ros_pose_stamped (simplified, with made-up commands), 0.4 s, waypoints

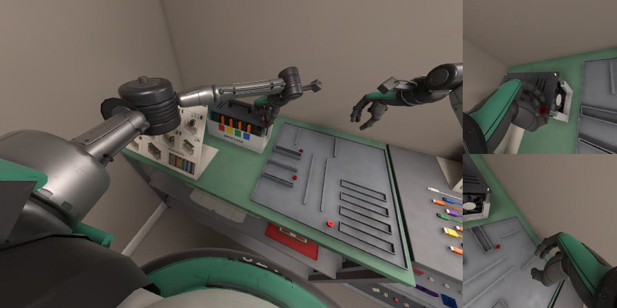R 609 -274 236, 0 -1 -100, 96 27 -1, 28, tips 15 25 124, 24 68 125, 7 68 125, -10 40 66, -21 39 60. L 597 30 187, 0 -1 -100, -85 -52 0, 25, tips 15 -27 124, 24 -67 125, 6 -66 125, -10 -40 66, -22 -40 58. Base. Head 17 49. Camera 86 22 571, 61 19 -77, 28 -96 -1
right_pose: {position: {x: 0.6093, y: -0.2745, z: 0.2360}, orientation: {x: 0.606, y: 0.796, z: -0.005, w: 0.002}}
right_gripper: {position: 0.0277}
right_thumb: {thumb_x: 0.0149, thumb_y: 0.0255, thumb_z: 0.1240}
right_index: {index_x: 0.0238, index_y: 0.0680, index_z: 0.1253}
right_middle: {middle_x: 0.0066, middle_y: 0.0683, middle_z: 0.1255}
right_ring: {ring_x: -0.0098, ring_y: 0.0400, ring_z: 0.0659}
right_little: {little_x: -0.0214, little_y: 0.0388, little_z: 0.0597}
left_pose: {position: {x: 0.5973, y: 0.0296, z: 0.1869}, orientation: {x: 0.872, y: -0.489, z: 0.003, w: 0.004}}
left_gripper: {position: 0.0245}
left_thumb: {thumb_x: 0.0155, thumb_y: -0.0268, thumb_z: 0.1241}
left_index: {index_x: 0.0236, index_y: -0.0665, index_z: 0.1250}
left_middle: {middle_x: 0.0060, middle_y: -0.0661, middle_z: 0.1249}
left_ring: {ring_x: -0.0095, ring_y: -0.0403, ring_z: 0.0656}
left_little: {little_x: -0.0216, little_y: -0.0397, little_z: 0.0583}
base: {forward: 0.0000, left: 0.0000, turn_left: 0.000}
head: {pan: 0.288, tilt: 0.849}

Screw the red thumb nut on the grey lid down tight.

right_pose: {position: {x: 0.6089, y: -0.2746, z: 0.2365}, orientation: {x: 0.607, y: 0.795, z: -0.004, w: 0.001}}
right_gripper: {position: 0.0270}
right_thumb: {thumb_x: 0.0151, thumb_y: 0.0250, thumb_z: 0.1240}
right_index: {index_x: 0.0238, index_y: 0.0674, index_z: 0.1252}
right_middle: {middle_x: 0.0066, middle_y: 0.0681, middle_z: 0.1255}
right_ring: {ring_x: -0.0099, ring_y: 0.0400, ring_z: 0.0657}
right_little: {little_x: -0.0210, little_y: 0.0393, little_z: 0.0594}
left_pose: {position: {x: 0.5960, y: 0.0301, z: 0.1838}, orientation: {x: 0.979, y: -0.202, z: -0.003, w: 0.000}}
left_gripper: {position: 0.0197}
left_thumb: {thumb_x: 0.0153, thumb_y: -0.0260, thumb_z: 0.1242}
left_index: {index_x: 0.0235, index_y: -0.0606, index_z: 0.1250}
left_middle: {middle_x: 0.0060, middle_y: -0.0593, middle_z: 0.1250}
left_ring: {ring_x: -0.0095, ring_y: -0.0403, ring_z: 0.0654}
left_little: {little_x: -0.0208, little_y: -0.0389, little_z: 0.0592}
base: {forward: 0.0000, left: -0.0002, turn_left: -0.001}
head: {pan: 0.287, tilt: 0.847}
